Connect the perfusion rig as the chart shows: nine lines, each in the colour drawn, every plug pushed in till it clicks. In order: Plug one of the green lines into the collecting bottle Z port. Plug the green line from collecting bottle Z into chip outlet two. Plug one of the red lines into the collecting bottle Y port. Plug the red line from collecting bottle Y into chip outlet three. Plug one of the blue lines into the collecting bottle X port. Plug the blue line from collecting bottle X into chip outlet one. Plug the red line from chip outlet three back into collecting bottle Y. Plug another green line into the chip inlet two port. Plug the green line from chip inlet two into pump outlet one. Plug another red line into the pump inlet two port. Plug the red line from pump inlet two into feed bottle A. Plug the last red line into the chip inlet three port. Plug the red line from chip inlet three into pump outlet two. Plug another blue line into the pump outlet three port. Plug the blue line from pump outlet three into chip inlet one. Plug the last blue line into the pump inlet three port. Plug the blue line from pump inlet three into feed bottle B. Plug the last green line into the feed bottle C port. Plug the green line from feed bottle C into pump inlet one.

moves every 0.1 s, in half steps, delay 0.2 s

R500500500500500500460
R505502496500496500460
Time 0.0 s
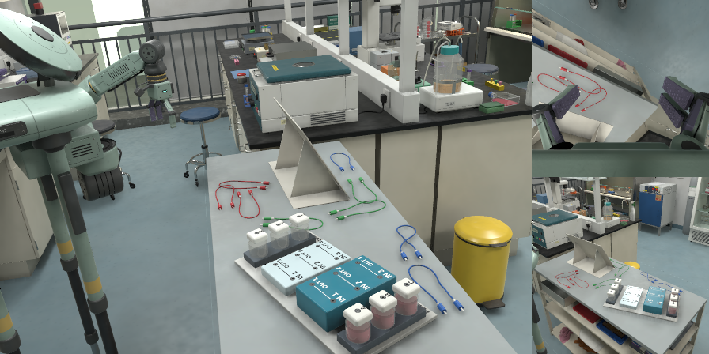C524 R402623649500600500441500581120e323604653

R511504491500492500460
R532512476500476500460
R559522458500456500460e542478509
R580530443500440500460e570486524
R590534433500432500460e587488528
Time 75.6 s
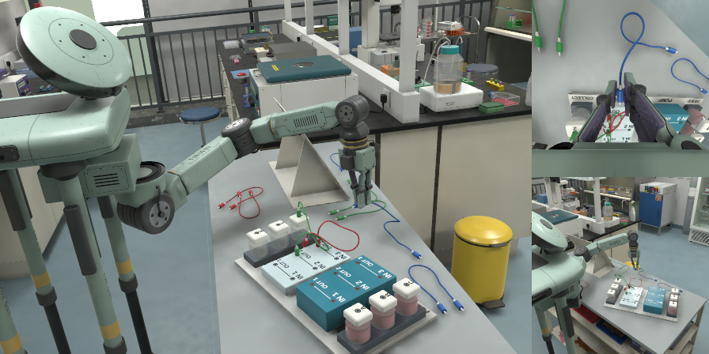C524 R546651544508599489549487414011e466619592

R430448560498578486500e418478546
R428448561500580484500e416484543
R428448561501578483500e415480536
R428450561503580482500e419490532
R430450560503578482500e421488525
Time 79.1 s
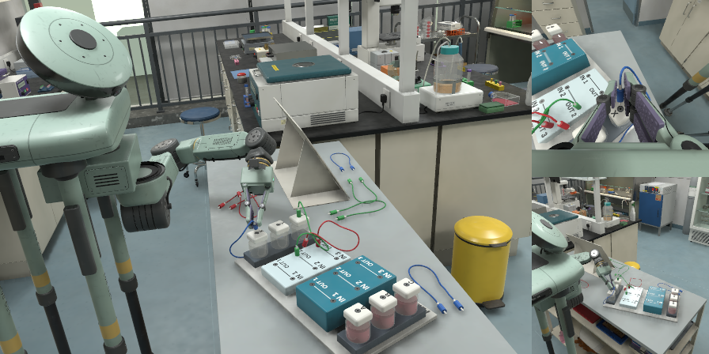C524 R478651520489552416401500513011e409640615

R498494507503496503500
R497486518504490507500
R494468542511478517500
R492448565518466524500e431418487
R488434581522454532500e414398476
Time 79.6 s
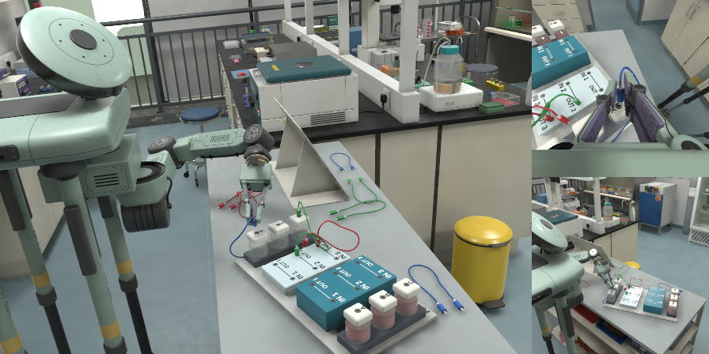C524 R478646526494557418400491501011e404635615

R486428588521448534500e412400465
R489432583517446533500e420406455
R494436576514444532500e429416453
R499444564512442529500e449442462
R506452550509440526500e464468473
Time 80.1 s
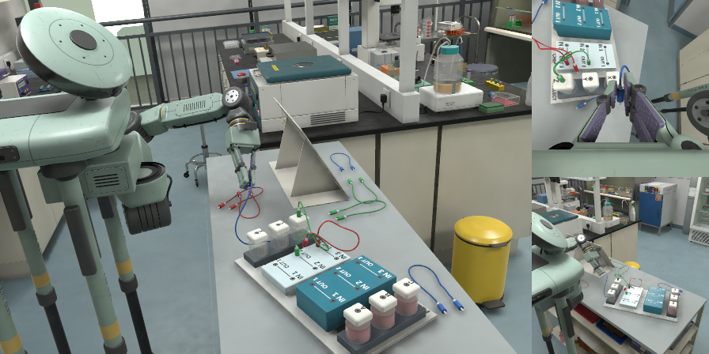C524 R475628548513571431419467451011e382610605

R509456542507438523500e473488484
R511458541503436521500e479500491
R510458539500436518500e480494488
R511458541497434515500e478494487
R511458538493436514500e484502493
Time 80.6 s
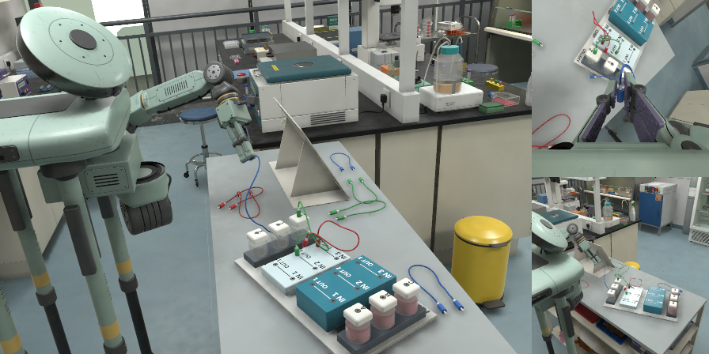C524 R477618558532577445462458418011e374605600

R511458538491436511500e486506496
R510462536488440508500e484498490
R509466532488446505500e485498492
R505476522491462502500e493504498
R503486510494480500500e500508503
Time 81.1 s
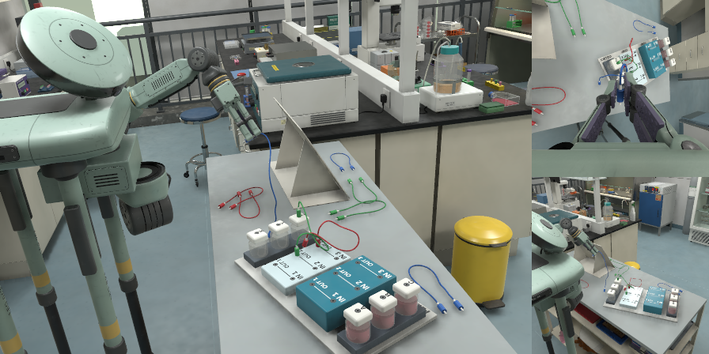C524 R480607568551577463514449415011e370605598

R501496504497492500500e500506503
hold
R500500500
hold
hold
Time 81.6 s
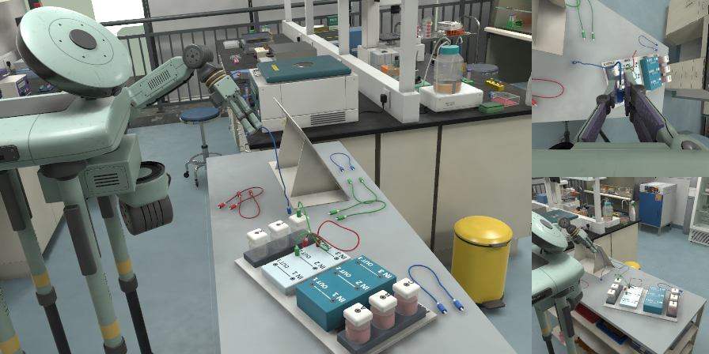C524 R480606569554576466523447418011e370606598

R501500502 B499499500
R505500503 B498499500
R507500505 B496498500
R509500508 B495497500
R511500509 B494495500
